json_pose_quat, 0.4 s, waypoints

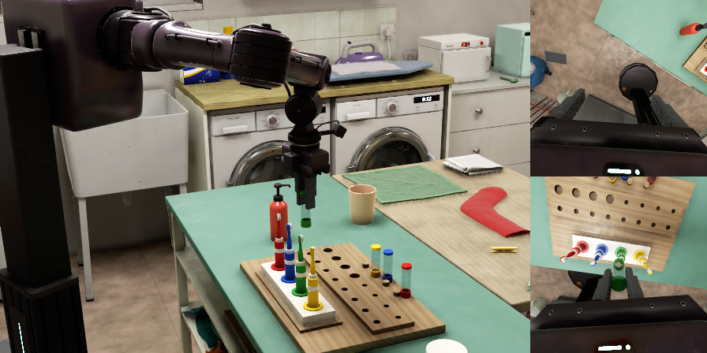R 331 -394 262, 0 0 -100, -19 -98 0, 22. L 368 299 535, 0 0 -100, 0 -100 0, 110. Base. Camera -718 -1385 809, 65 69 -32, 72 -69 -3
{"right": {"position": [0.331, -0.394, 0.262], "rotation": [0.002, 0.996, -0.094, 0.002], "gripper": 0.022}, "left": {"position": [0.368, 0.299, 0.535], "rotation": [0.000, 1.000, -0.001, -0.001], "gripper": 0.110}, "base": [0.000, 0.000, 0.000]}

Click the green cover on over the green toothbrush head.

{"right": {"position": [0.308, -0.397, 0.258], "rotation": [0.002, 0.995, -0.098, 0.000], "gripper": 0.000}, "left": {"position": [0.369, 0.300, 0.534], "rotation": [0.000, 1.000, -0.001, 0.000]}}
